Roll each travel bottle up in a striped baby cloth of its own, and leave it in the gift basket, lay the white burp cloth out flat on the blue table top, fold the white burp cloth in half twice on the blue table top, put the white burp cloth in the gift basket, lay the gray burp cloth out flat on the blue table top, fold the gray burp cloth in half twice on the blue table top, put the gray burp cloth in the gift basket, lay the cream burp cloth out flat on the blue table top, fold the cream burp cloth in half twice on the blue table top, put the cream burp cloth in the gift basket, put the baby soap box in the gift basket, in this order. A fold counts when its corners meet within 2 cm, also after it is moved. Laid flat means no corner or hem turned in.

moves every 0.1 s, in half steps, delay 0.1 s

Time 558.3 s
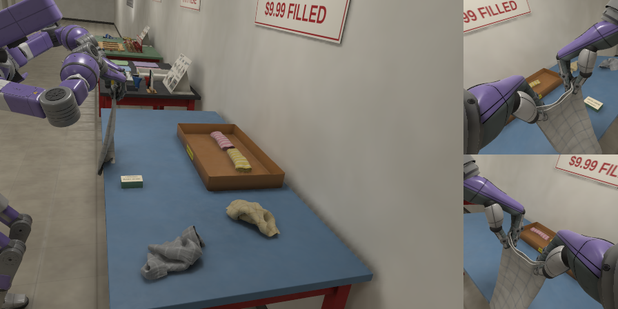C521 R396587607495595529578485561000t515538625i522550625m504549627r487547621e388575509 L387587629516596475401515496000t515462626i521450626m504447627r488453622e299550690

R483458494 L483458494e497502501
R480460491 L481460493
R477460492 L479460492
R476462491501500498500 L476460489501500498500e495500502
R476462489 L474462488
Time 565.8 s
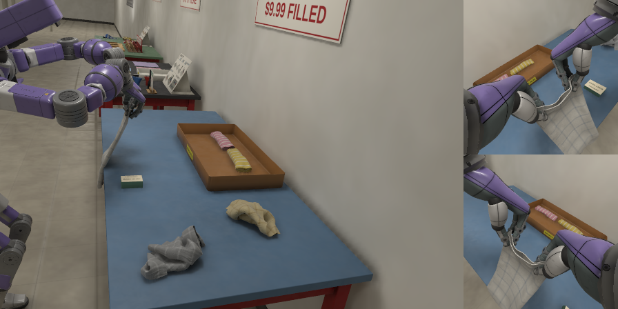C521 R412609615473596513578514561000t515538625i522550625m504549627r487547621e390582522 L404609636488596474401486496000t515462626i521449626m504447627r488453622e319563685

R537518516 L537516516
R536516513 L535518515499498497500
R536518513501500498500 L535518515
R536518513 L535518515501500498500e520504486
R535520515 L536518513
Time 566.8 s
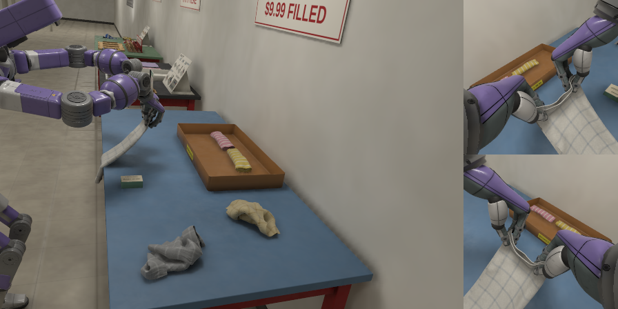C521 R429619622475596514578511562000t515538625i522550625m504549627r487547621e389585534 L421618643490596474401489496000t515462626i521449626m504447627r488453622e330569678

R518514509 L520512509
R513510505 L515508506
R508506503501500498500 L508506503
hold
hold
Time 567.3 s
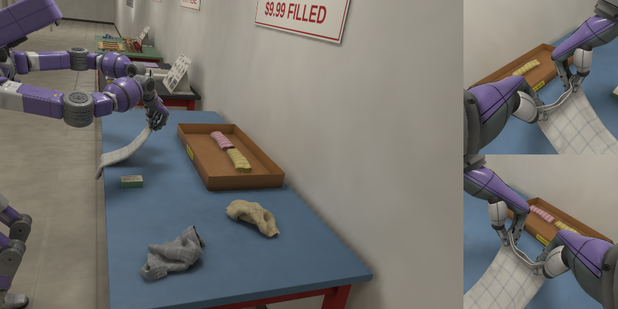C521 R433621623476596514578510562000t515538625i522550625m504549627r487547621e389586536 L425621644491596474401489496000t515462626i521449626m504447627r488453622e332571676

hold
hold
hold
hold
hold
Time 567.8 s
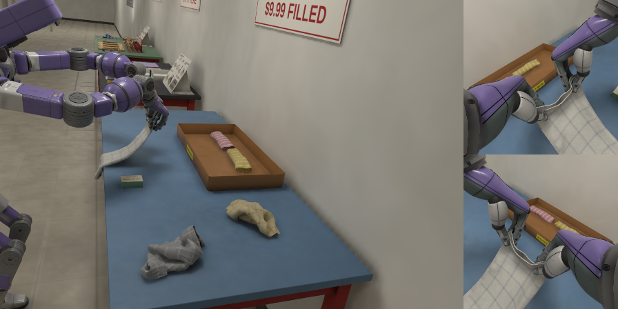C521 R432621623476596514578510562000t515538625i522550625m504549627r487547621e389586536 L425621644491596474401489496000t515462626i521449626m504447627r488453622e332571676

hold
hold
hold
hold
R504500501 L504500501
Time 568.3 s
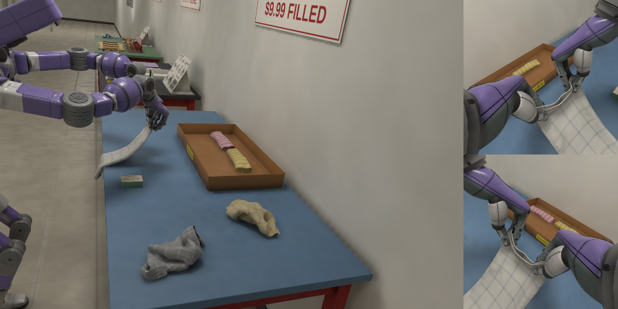C521 R432621623476596514578510562000t515538625i522550625m504549627r487547621e389586536 L425621644491596474401489496000t515462626i521449626m504447627r488453622e332571676

R508500503 L508500503
R513500505 L513500505499500497500
R517500506 L517500506
R523500508501500498500 L521500508
R524500509 L524500509
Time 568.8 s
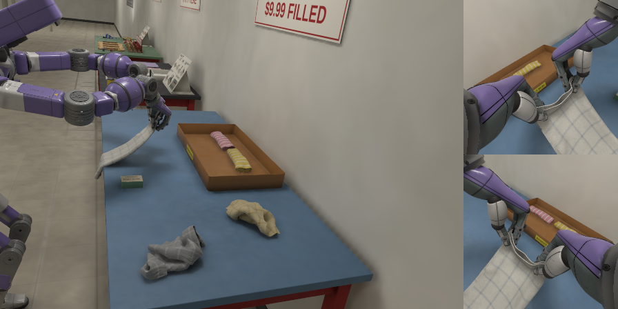C521 R437621625476596515578510562000t515538625i522550625m504549627r487547621e389585540 L429620646492596473401491496000t515462626i521449626m504447627r488453622e335572674

R526500510 L526502510
R526500512 L526502512501500498500
R522500510501502498500 L522500510
R516500508 L518500509
R513500505501500498500 L513500505
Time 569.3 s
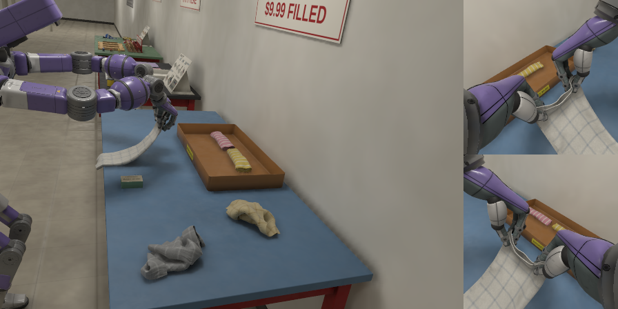C521 R442621627477596515578509561000t515538625i522550625m504549627r487547621e388583547 L434621648493596474400491496000t515462626i521449626m504447627r488453622e340574668

R511500504 L509500503
L506500502
hold
hold
hold
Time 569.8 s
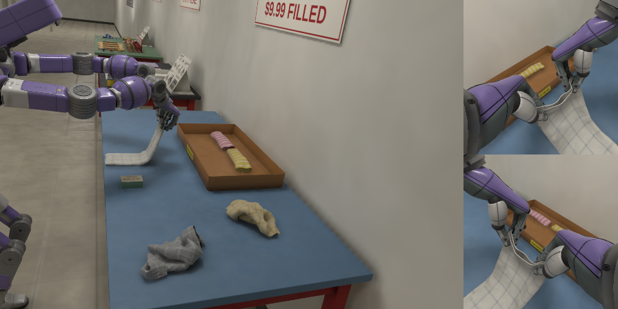C521 R444621628477596515578509562000t515538625i522550625m504549627r487547621e387583549 L436621649493596474400491496000t515462626i521449626m504447627r488453622e341574667

L500500500
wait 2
R494500498 L494500498
R489500496 L489500496
R484500492 L483500494501500498500
R478502490501500498500 L478500490e478488526
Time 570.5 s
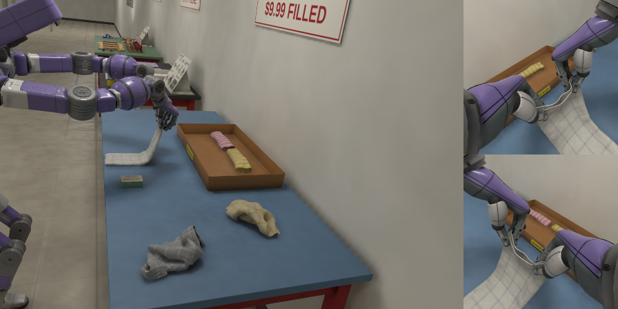C521 R442621627477596515578509562000t515538625i522550625m504549627r487547621e388584546 L434621648493596474400492496000t515462626i521449626m504447627r488453622e339574669

R471504487503500499500e510510455 L470502489499500497500
R465504485503500499500 L464504487499500497500
R464500487503500497500 L464502487500500496500
R466506488503500497500 L466506488500500496500
R467508486503500497500 L464508487500500496500
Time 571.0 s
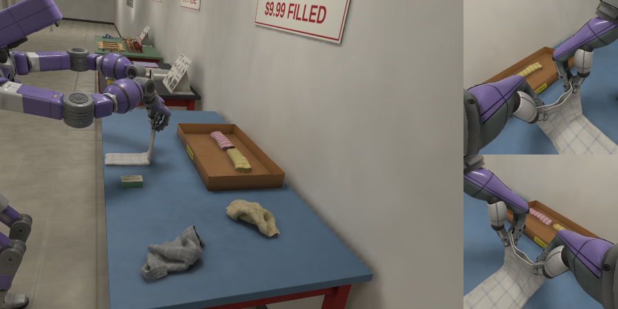C521 R433622624480596518579505562000t515538625i522550625m504549627r487547621e389587534 L425622645497596474400495496000t515462626i521449626m504447627r488453622e331572678

R467510486503500497500 L467510486500500494500
R467514486504500495500 L469514486500500494500
R471520487505498493500 L470520489501500492500
R474524488507498494500 L472524490499500491500
R476526491507500494500 L476526491499500491500
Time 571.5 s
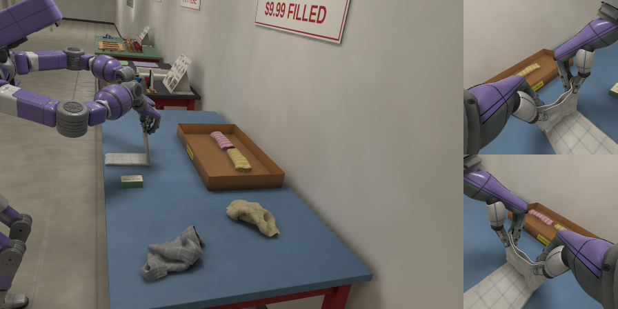C521 R425627620486596523579497562000t515538625i522550625m504549627r487547621e388592524 L417627641504596474400503496000t515462626i521450626m504447627r488453622e323573684

R476528491507500492500 L477528492500500489500
R476530491507500492500 L476530491500502489500
R476528489507500492500 L476530491502502490500
R476528489505500491500 L476530491502500490500e481514510
R476528489505500491500 L476528489500498489500
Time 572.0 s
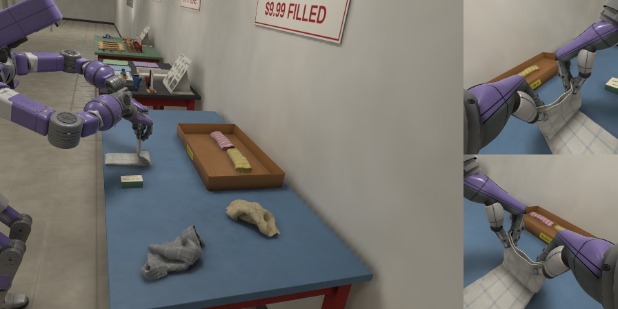C521 R419634618493596528578488561000t515538625i522550625m504549627r487547621e386599516 L411634639513596475401512496000t515462626i521450626m504447627r488453622e317578688

R476528489505500491500 L474528488500498489500
R474528490505500491500e489520477 L474528490502500490500
R474526490505502491500e489518477 L476526491503500491500
R474528490505502491500 L474528488503498491500
R474526488503502491500 L474526488502498490500
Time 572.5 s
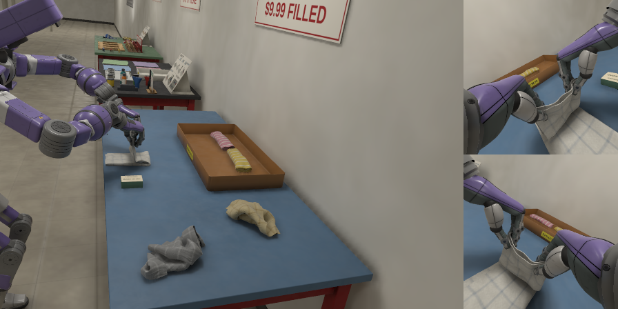C521 R412641615502594533577478560000t515538625i522550625m504549627r487547621e382605510 L404641636523595477403522495000t515462626i521450626m504447627r488453622e311585690

R472528490503502491500 L474526490502498488500
R474526490506502489500 L474526490502498488500
R474526488506502489500 L474526488502498488500
R473526488506502489500 L473526488502498488500
R472526490507502488500 L472526490503498486500
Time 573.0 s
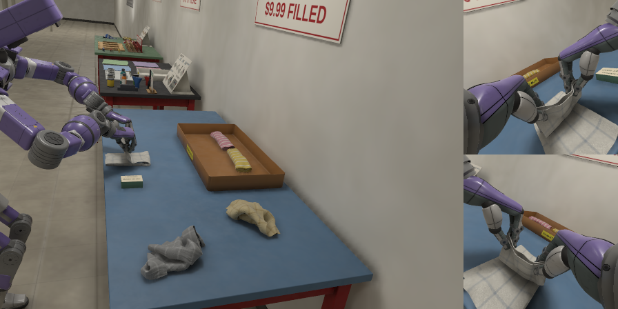C521 R406648612511592537576468557000t515538625i522550625m504549627r487547621e377613505 L398648634533592479405532494000t515463626i521450626m504447627r488453622e304595691

R474526490507502488500 L474526490503498486500
R476524491507502488500 L476524489503498486500
R478520490506502489500 L478518490502498488500e480524497
R483514494505502491500 L483514494502498490500
R489510496 L489510496
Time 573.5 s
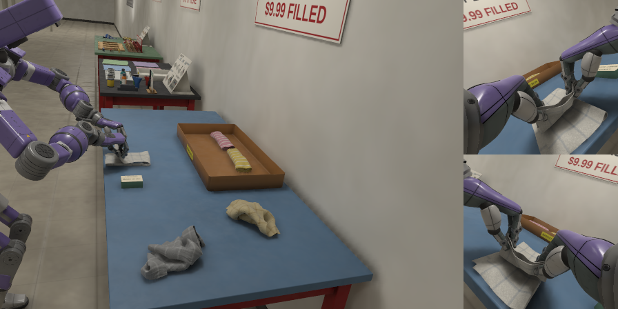C521 R401653610521588542573458553000t515538625i522549625m504549627r487547621e370620501 L393652631543588482410543493000t515463626i521450626m504447627r488453622e298603690

R494506498501500496500 L492508497501500496500
R498502499501500498500 L498502499
hold
hold
hold
R497502497501500498500 L497500497
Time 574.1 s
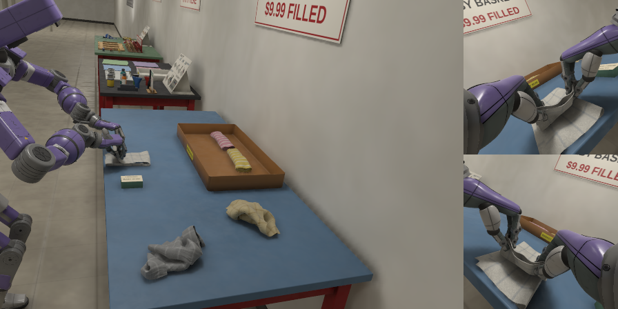C521 R400654610522588542573456553000t515538625i522549625m504549627r487547621e369621500 L392653631545588483411544493000t515463626i521450626m504447627r488453622e297604690

R495502492 L495500492499500497500
R493504489503500497500 L493500489500500496500
R493504489503500497500 L495500490501500496500
R493506491503500497500 L495500492501500496500
R495502492503500497500 L493500491500500496500
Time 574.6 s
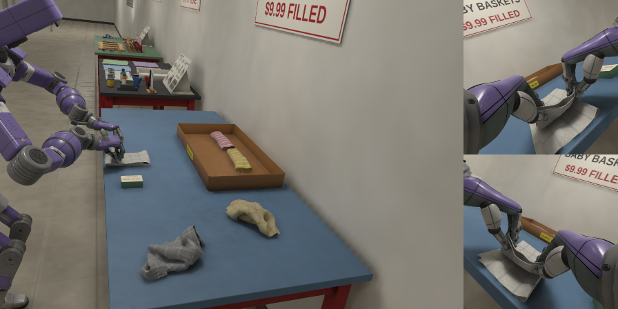C521 R398655608525586545571453552000t515538625i522549625m504549627r487547621e366623497 L391653629548586483412547494000t515463626i521450626m504447627r488453622e296606689

R493504491501500496500 L493502491500500496500
R493504489501500496500 L493500491500500496500
R493504489503500497500 L495498492501500496500
R493504489503500497500e493500489 L495500492501500496500
R493504491501500496500 L495500490500500496500
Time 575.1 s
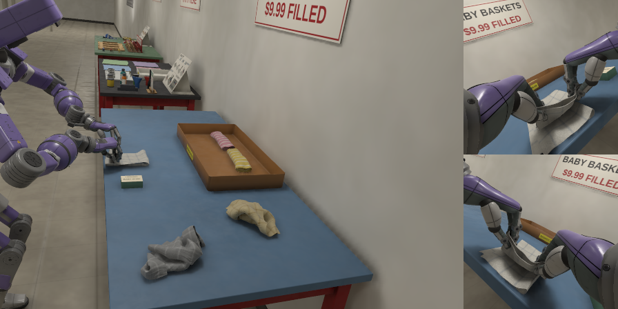C521 R397655605527585546570450551000t515538625i522549625m504549627r487547621e364623494 L389653627550585483414550494000t515463626i521450626m504447627r488453622e295608689

R493504491501500496500 L493500489500500496500
R493504491503500497500 L493500489500500496500
R493504491503500497500 L493500491500500496500
R496506494 L496500494
R496508499 L497502497
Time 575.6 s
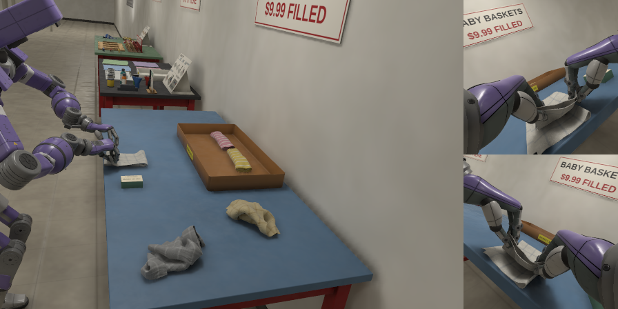C521 R395656603529583548569447550000t515538625i522549625m504549627r487547621e361624492 L388653624554583483416553493000t515463626i521450626m504447627r488453622e294610688

R496510500 L497504497
R496510500 L496504499
R497508503 L497502501
R497506508 L498500506
R497506509 L497500509
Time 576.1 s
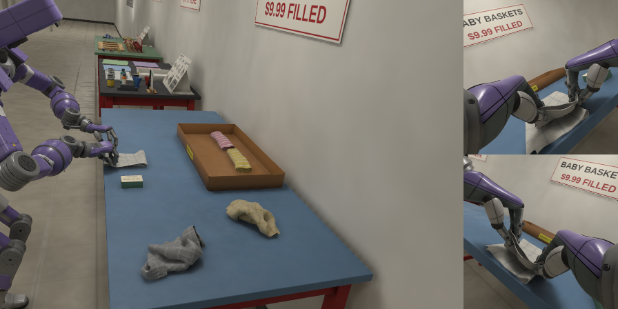C521 R394659604529583548569447550000t515538625i522549625m504549627r487547621e360626493 L387654625554583483416553493000t515463626i521450626m504447627r488453622e294611688

R495506509 L495502509
R495506507 L497502508
R498506506 L498500506
R500506506 L498500506
R498504506 L498502506
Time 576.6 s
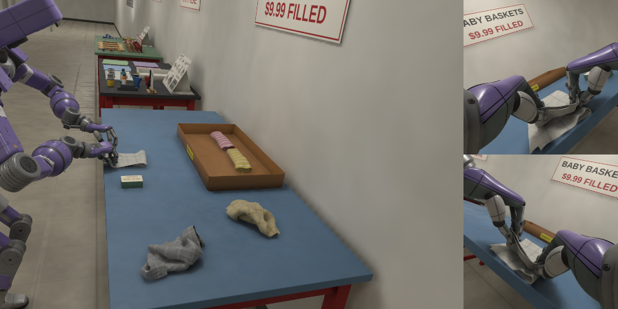C521 R393660606529583548569447550000t515538625i522549625m504549627r487547621e360628495 L386654626554583483416553493000t515463626i521450626m504447627r488453622e292610689

R498504506
R499506504 L499502502
R499506504 L499502502
R499506502
R499504502
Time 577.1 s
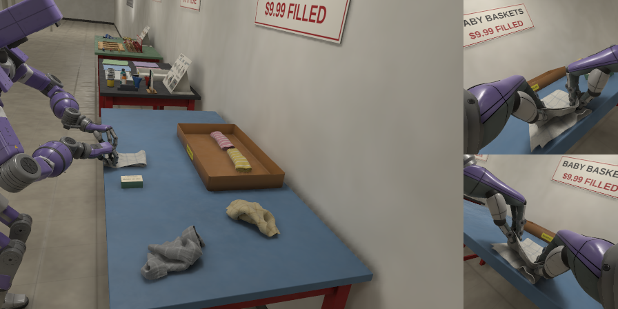C521 R393661607529583548569447550000t515538625i522549625m504549626r487547621e359629496 L386654627554583483416553493000t515463626i521450626m504447627r488453622e291610689

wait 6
L500502500
L501506496501500496500e507502498
L501508492504498495500e508508495
L502508490
L501508492501498496500
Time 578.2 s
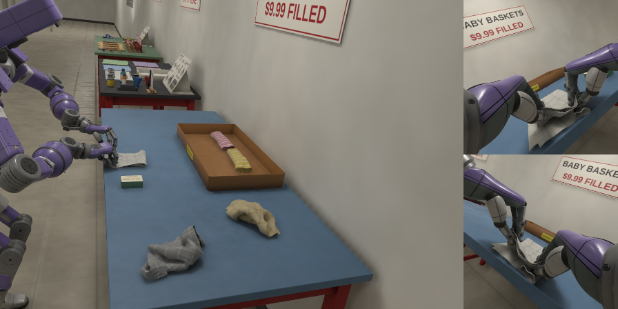C521 R393661607529583548569447550000t515538625i522549625m504549626r487547621e359629496 L386656626555582485417555494000t515463626i521450626m504447627r488453622e292611688

L501510492502498494500
L501508492502500494500
L501508492501500496500
L500510494501498496500
L501510496
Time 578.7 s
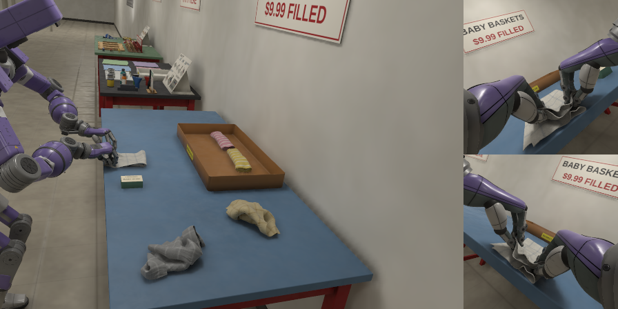C521 R393661607529583548569447550000t515538625i522549625m504549626r487547621e359629496 L386658624559580486419558494000t515463626i521450626m504447627r488453622e293615686

L501512498
L501512498
L499510497
hold
hold
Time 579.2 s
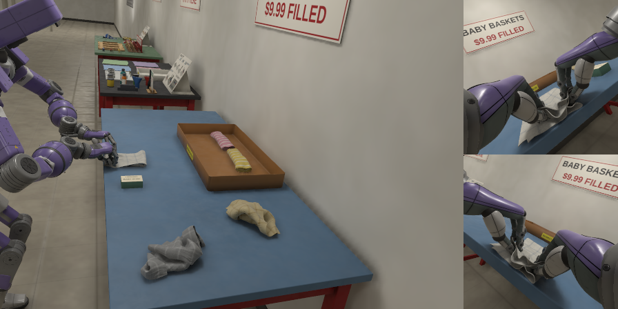C521 R393661607529583548569447550000t515538625i522549625m504549626r487547621e359629496 L386660623560579487420559493000t515463626i521450626m504447627r488453622e293617685

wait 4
L500502500
L501502503
L500504504
L499502508
L497502508
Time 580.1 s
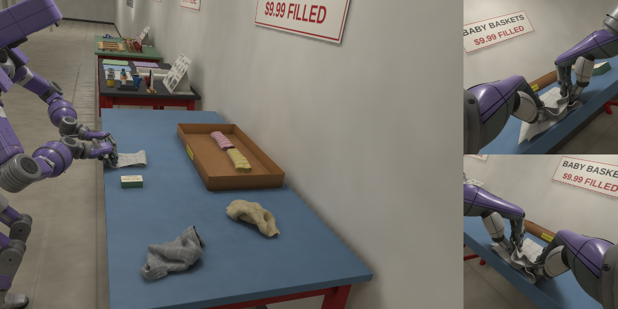C521 R393661607529583548569447550000t515538625i522549625m504549626r487547621e359629496 L386661624560579487420559493000t515463626i521450626m504447627r488453622e292616685

L497502508
L497502508
L498502510
L498502510
L499502508
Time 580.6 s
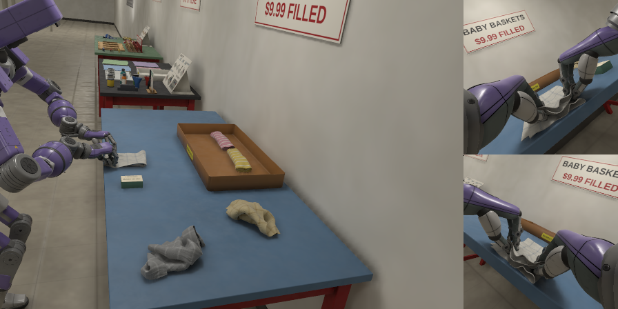C521 R393661607529583548569447550000t515538625i522549625m504549626r487547621e359629496 L386661626559579487420559493000t515463626i521450626m504447627r488453622e291616686

L499502508
L499502508
hold
L499502502
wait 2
R505490504 L506488507499502504500
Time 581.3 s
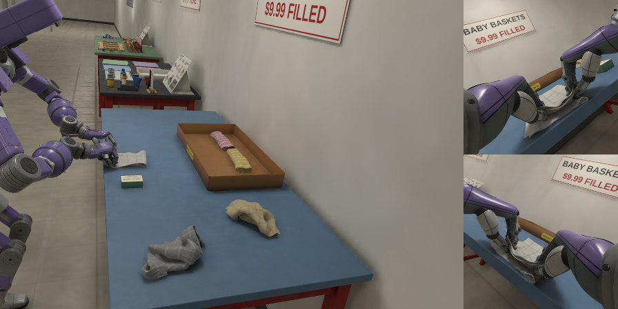C521 R393661607529583548569447550000t515538625i522549625m504549626r487547621e359629496 L386661627560579487420559493000t515462626i521450626m504447627r488453622e290615686

R509476510500502500500 L513474511497504508500
R512468513e520488514 L519466513497506509500
R510468512500504500500e520488514 L518468515495506509500
R508472514500504500500 L511472517496506505500
R504474518500506500500 L506474519499506502500
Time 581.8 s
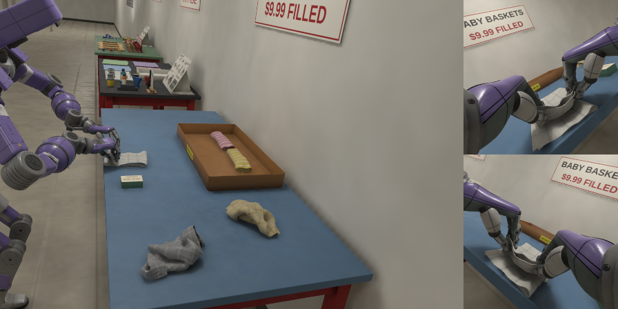C521 R395655609530583547570447548000t515538625i522549625m504549626r487547621e363627499 L389655630554582482416554495000t515463626i521450626m504447627r488453622e291607690

R503474520500508500500 L505476521500508500500
R502478518500508500500 L505478521500508500500
R498494510499504502500 L500494513501504503500
R493512502497500503500 L494510504500502506500
R492520499496500505500 L492520499500500506500
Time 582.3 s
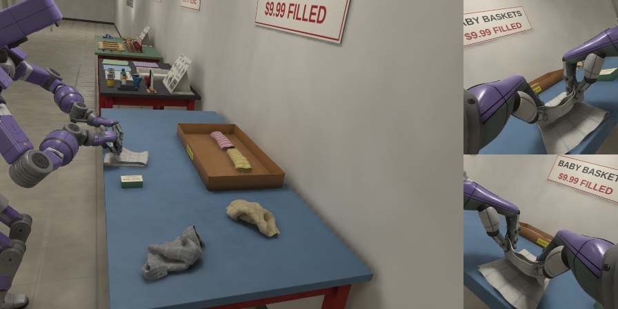C521 R395651613532583545572448545000t515538625i522549625m504549626r487547621e364628504 L389651635551583480415552499000t515463626i521450626m504447627r488453622e289603692

R492520499496500505500 L494520500500500506500
R492520499496500505500 L494522498500500506500
R492520497498500506500 L494518498500500506500
R496514499499500504500 L494512498
L498504499
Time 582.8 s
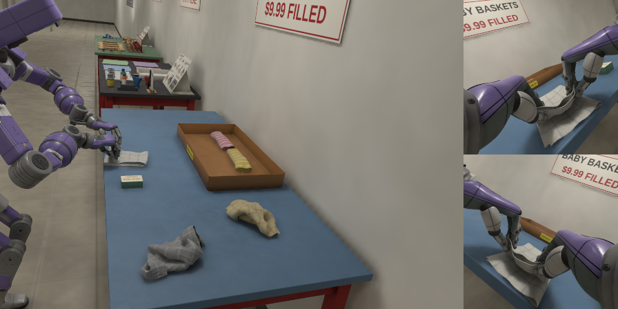C521 R393656613528586543575453547000t515538625i522549625m504549626r487547621e363629504 L387656634547586479412547500000t515463626i521450626m504447627r488453622e290604692

hold
hold
hold
R498502499497500508500 L500502500499502508500
R498506499493498514500 L500506500498504516500
R498506499491498518500e521480506 L500508500499504519500
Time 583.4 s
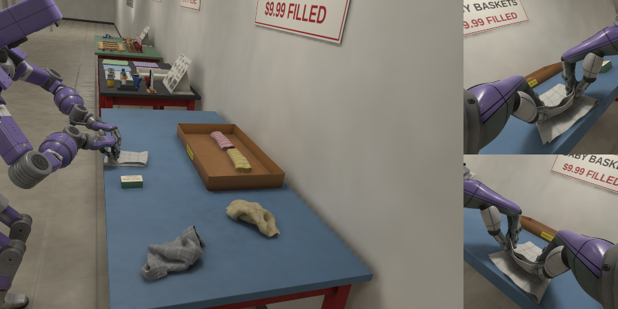C521 R393657612525588541576456548000t515538625i522549625m504549626r487547621e365629505 L387657634543588478410544500000t515463626i521450626m504447627r488453622e291602692

R498508499491498518500 L501508498499504519500
R498508499491498518500 L501508498498504518500
R498508499491498518500 L500508500497504520500e528466504
R500506500492498516500 L500506500499504521500
R499508497492498516500 L502506501499504519500m501508496
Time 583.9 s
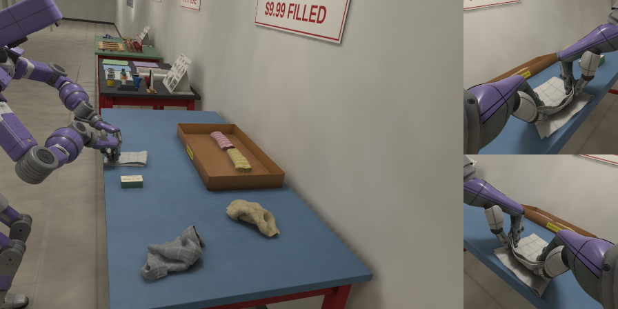C521 R392659612509593534581473552000t515538625i522549625m504549626r487547621e369625507 L386659634526593476404528503000t515462626i521450626m504447627r488453622e298594693

R497506497494498511500t501516494i498492497m500497497r500503501 L499506497500504513500t502482494i499508497m500505497r500498500
R496502499496500505500t500510497i499497499m500500498r500504501 L496504499500502506500t501490497i500503499m500503498r500496500
R496502499499500504500t500499499i499507500m500508499r500511501 L496502499t500502499i500491501m500495498r500490500
R496502500499500504500t500503499i500503500m500503499r500504500 L496500499501500503500t501497498i500497499m500501498r500495500
R496502499t500497499i499510500m500508500r500507500 L494500498500500504500t501502499i500489500m500496499r500493500
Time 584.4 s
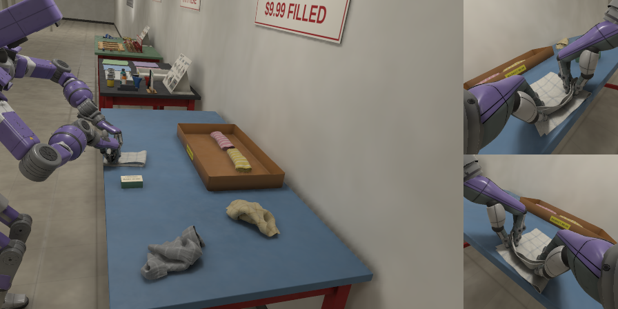C521 R390661611502595531582482553000t515539624i521554626m504554625r487555622e370623507 L385660633518595475402519505002t515463625i521446627m504444625r488445622e300592693

R496500500497500501500t500498500i500504499m500503500r500502499 L494500498t500500499i500495499m500499500r500499500
R491500497t500493500i500507499m500507500r500507500 L492500497499500502500t500506500i500493499m500494500r500494500
R486500497t500497500i500501500m500502500r500503500 L488500498t500503500i500499499m500497500r500497500
R485500494t500494500i500505500m500505500r500506500 L484500496t500506500i500496500m500494500r500493500
R484500496t500497500i500502500m500503500r500503500 L485500494t500503500i500498500m500497500r500496500
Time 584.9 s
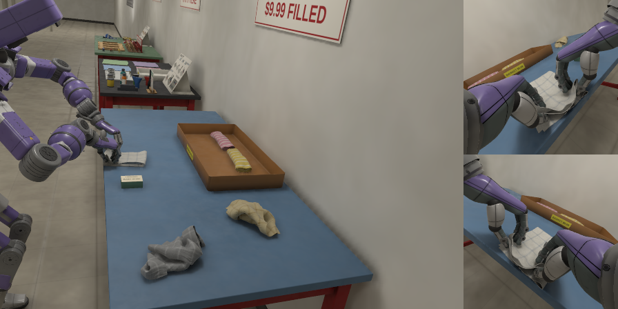C521 R388661611501596530583483554013t515533624i521561625m504561625r487561622e370624507 L383660633516595475402518505013t515467624i521439625m504439625r488439622e299591693

R484500496t500496500i500503500m500503500r500504500 L485500494t500503500i500497500m500497500r500497500
R484502496m500502500 L485502494t500502500i500498500m500498500r500498500
R485502494 L484502496r500499500
R485500494i500501500m500501500 L484500496r500499500
R485498494e502496494 L486500497
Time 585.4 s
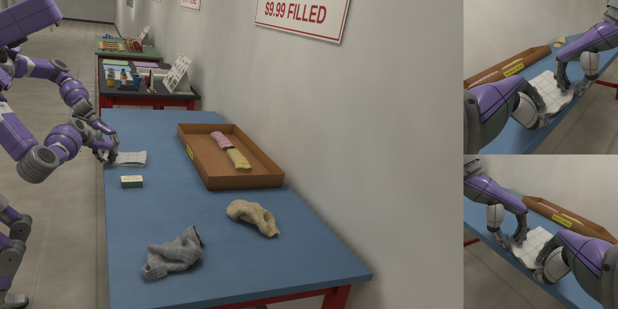C521 R384661610501596530583482554020t514529624i521564625m504564625r487565622e368625506 L379660632516595475402518505020t515470624i521436625m504435625r488435622e296592694

R487500495t501498500i500503500m500502500r500502500 L487500495t500502500i500498500m500498500r500498500
R491492495i500502500 L488492498501498498500
R493484495499502497500t500497500i500503500m500503500r500503500 L491484501503496497500t500503500i500497500m500497500r500497500
R496478494500502496500 L492478504503494497500t500503500
R498478495500502496500t500497500i500503500m500503500r500503500 L492478504503494497500t500503500i500497500m500497500r500497500
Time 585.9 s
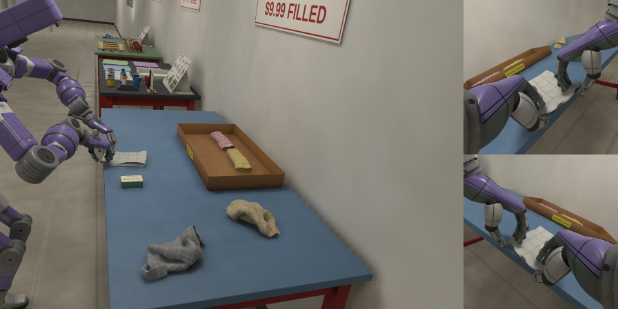C521 R381658608502596529583482553025t515527624i521567625m504567625r487568622e369624505 L376658631518596477402519503025t515473624i521433625m504433625r488432622e293592694

R498478493500502496500t500497500 L492480504503494497500t500503500
R498480495500502496500m500502500 L492480504503496497500
R499488497 L496488500501498498500
hold
L500500500
